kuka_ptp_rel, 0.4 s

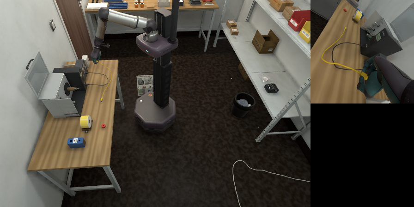R joints 37 72 -28 85 -87 -58 30, 431 -360 950, 5 -10 -99, 89 46 0, 3, tips 18 33 106, 19 58 108, 7 45 63, -10 43 56, -22 42 51. Torso joints 922. Base. Camera 971 1105 2115, -42 -47 -77, -75 66 0

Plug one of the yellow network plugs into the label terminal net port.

PTP_REL {A1 5.15, A2 14.27, A3 -1.83, A4 -20.25, A5 -8.13, A6 -7.31, A7 3.25}
GRIP(0.0)
